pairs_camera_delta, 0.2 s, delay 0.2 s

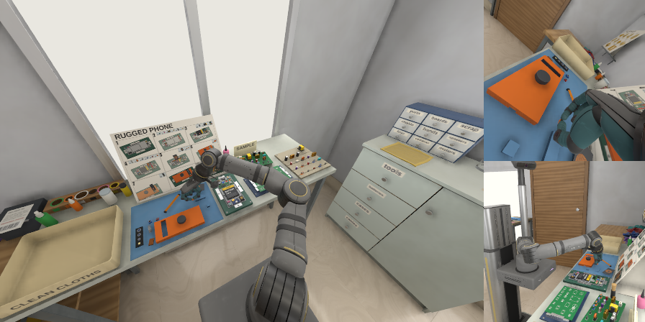R -208 162 679, 0 78 63, -95 19 -23, 0, tips 14 30 90, 15 47 92, 6 37 57. Base. Camera 1431, 0 -78 -63

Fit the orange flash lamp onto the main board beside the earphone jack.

position x=+95 y=-55 z=+55 rotation rx=+0.0 ry=-3.5 rz=-3.3 thumb thumb_x=+0 thumb_y=+3 thumb_z=-1 index index_x=+0 index_y=-2 index_z=-2 middle middle_x=+0 middle_y=+0 middle_z=+0 | base forward=+0 left=+0 turn_left=+0.0
